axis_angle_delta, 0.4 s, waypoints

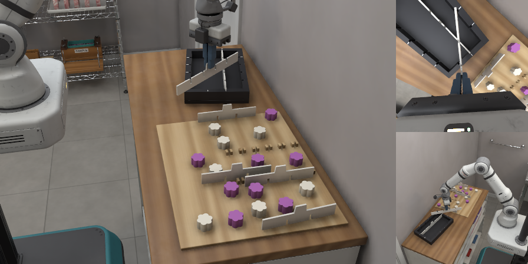R 580 70 136, -1 0 -100, 62 -78 0, 3. Base. Camera 325 -1080 723, 15 80 -57, 98 -19 -1

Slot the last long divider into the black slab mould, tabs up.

position: 1.5 8.8 -0.2; rotation: 0.02 0.00 1.00 26.4; gripper: 0.0
base: 0.0 0.0 0.0
